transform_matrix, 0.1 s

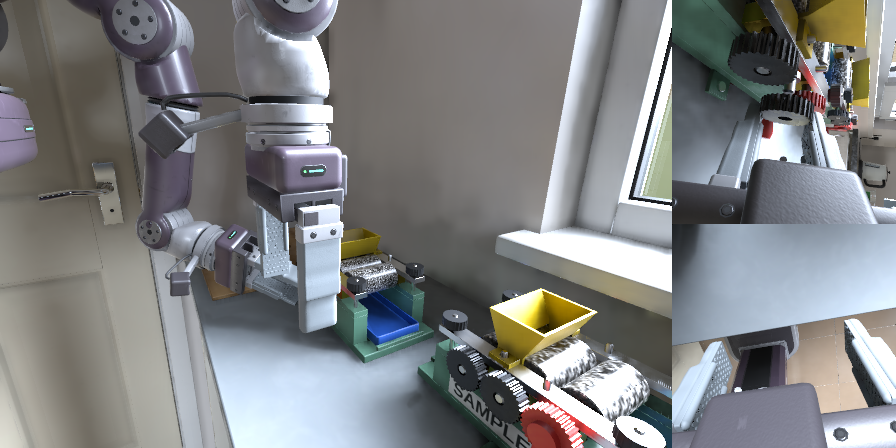R 375 -212 167, 0 1 -100, 0 -100 -1, 94. L 440 -41 73, 71 -61 -35, 1 -49 87, 34. Base. Camera 281 -470 304, 45 85 -28, 88 -47 0
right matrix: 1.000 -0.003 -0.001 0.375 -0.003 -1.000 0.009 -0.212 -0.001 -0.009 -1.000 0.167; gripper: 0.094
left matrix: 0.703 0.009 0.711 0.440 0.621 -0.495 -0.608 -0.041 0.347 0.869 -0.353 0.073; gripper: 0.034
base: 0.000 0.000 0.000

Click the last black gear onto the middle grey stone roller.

left matrix: 0.701 0.021 0.713 0.449 0.628 -0.492 -0.603 -0.040 0.338 0.871 -0.358 0.073; gripper: 0.000
